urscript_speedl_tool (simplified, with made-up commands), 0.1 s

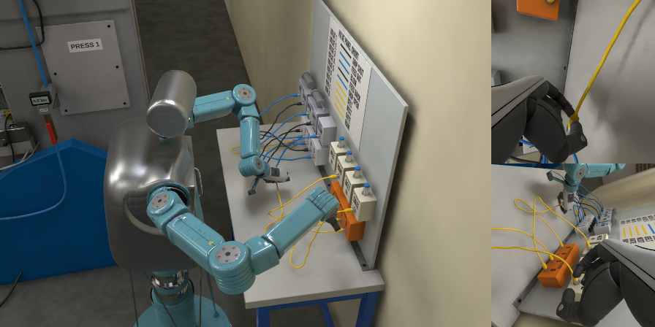R 239 979 989, 49 87 7, -14 0 99, 12, tips 17 28 106, 18 66 107, 6 43 74. L 94 1196 1438, -3 79 61, -100 0 -6, 2, tips 18 -34 106, 18 -58 108, 6 -44 64. Base. Camera 1245, -1 61 79, 100 2 0

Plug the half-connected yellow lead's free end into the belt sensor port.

right: speedl(in_tool([0.000, 0.000, 0.000, 0.00, 0.00, 0.00]), a=5)
right: rq_move(224)
right: set_thumb([0.000, 0.000, 0.000])
right: set_index([0.000, 0.000, 0.000])
right: set_middle([0.000, 0.000, 0.000])
left: speedl(in_tool([-0.034, -0.010, -0.077, 0.00, 0.00, 0.00]), a=5)
left: rq_move(255)
left: set_thumb([0.000, 0.000, 0.000])
left: set_index([0.000, 0.000, 0.000])
left: set_middle([0.000, 0.000, 0.000])
set_base([0.000, 0.000, 0.00])
